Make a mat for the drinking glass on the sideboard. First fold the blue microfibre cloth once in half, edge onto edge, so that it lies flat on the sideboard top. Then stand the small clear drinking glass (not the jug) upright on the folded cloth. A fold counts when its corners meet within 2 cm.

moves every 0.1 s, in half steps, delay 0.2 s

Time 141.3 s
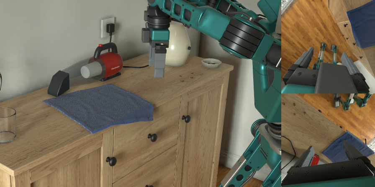C522 R520625690500600500512500401094e581586729 L517614576500600500488500599094e564572520

hold
R499502499500504500500 L505498490
R497506497500510500500 L511494476
R494508497500520500500 L518486455
R492512494500530500500 L528482433
R490516493500534500500 L528482433
R487516493500536500500 L519488450
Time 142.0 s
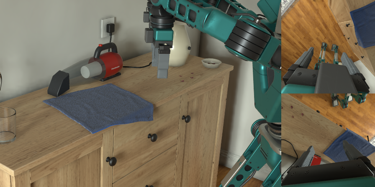C522 R519627690500600500500500400094e580586729 L520612569500600500488500599094e566572515

R487518495500536500500 L511494473
R489518494500536500500 L505498490
R490516493500536500500
R489516491500536500500
R487516493500536500500e495490494
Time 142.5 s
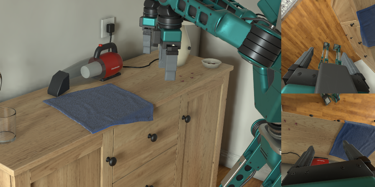C522 R516632688500600500466500406094e578586728 L524610559500600500488500599094e572573506

R489516494500536500500
R489514494500536500500
R487516493500536500500
R489518491500536500500
R490518493501536501500
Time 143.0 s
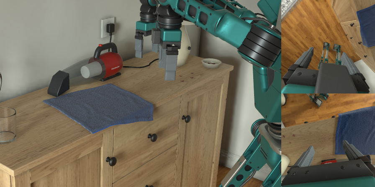C522 R513636686500600500436500423094e575584726 L524610559500600500488500599094e572573506

R489516494501536501500
R489516494500536500500
R487516493499536501500
R489516491499536501500
R490516493500536500500
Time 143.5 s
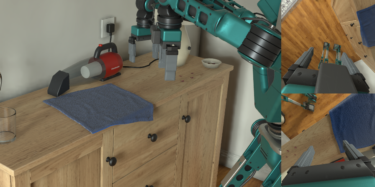C522 R510640684500600501415501448094e572584724 L524610559500600500488500599094e572573506

R487518493500536500500e489490488
R486520491500536500500e488490487
R485520490500536500500e485504490
R486522491500536500500e483520494
R486522491500536500500
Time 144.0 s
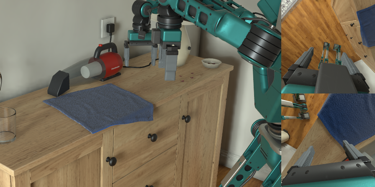C522 R507645682500600500402500480094e568583721 L524610559500600500488500599094e572573506

R485524490500536500500
R485522490500536500500
R485522490500536500500
R485522490499534501500
R483522491500536500500
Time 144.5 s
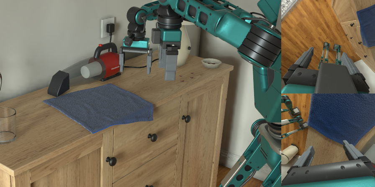C522 R502652679501600500402501519094e563586718 L524610559500600500488500599094e572573506

R485524490500536500500
R485524490501536501500
R486522491501534501500
R487518493500530500500
R492514494500522500500e493496490
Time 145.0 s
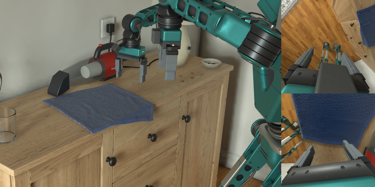C522 R498659676500600500414500551094e559588715 L524610559500600500488500599094e572573506

R494506497499512501500
hold
R500500500500500500500 L500498500
hold
hold
R499508499
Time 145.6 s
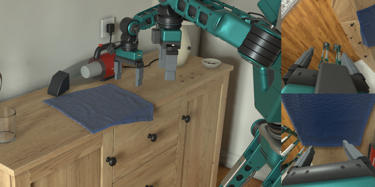C522 R496661675500600500422500563094e557588712 L524610559500600500488500599094e572573506

R497520497500498500500
R494534497500496500500
R494548497500496500500
R495554494500496500500
R496550496
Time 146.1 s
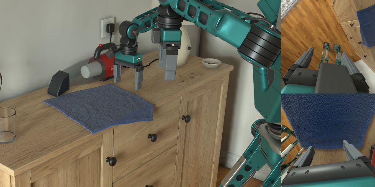C522 R495665675500600500421500562094e555590711 L524610559500600500488500599094e572573506

R497536497
R499520499
R500512503500498500500
R500512508500494500500
R501512518500492500500
